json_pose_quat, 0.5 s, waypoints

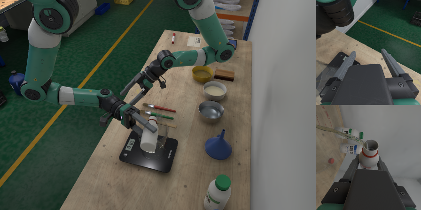R 249 -29 235, 91 41 -4, 3 4 100, 49. L -23 -40 163, -6 -74 -67, -100 8 0, 80. Base. Camera 684 -201 837, -65 29 -70, 41 91 0
{"right": {"position": [0.249, -0.029, 0.235], "rotation": [0.383, 0.384, 0.612, 0.576], "gripper": 0.049}, "left": {"position": [-0.023, -0.040, 0.163], "rotation": [0.299, 0.622, -0.669, 0.276], "gripper": 0.080}, "base": [0.000, 0.000, 0.000]}

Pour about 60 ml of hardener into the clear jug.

{"right": {"position": [0.249, -0.029, 0.236], "rotation": [0.395, 0.367, 0.615, 0.576], "gripper": 0.041}, "left": {"rotation": [0.299, 0.622, -0.669, 0.275]}}
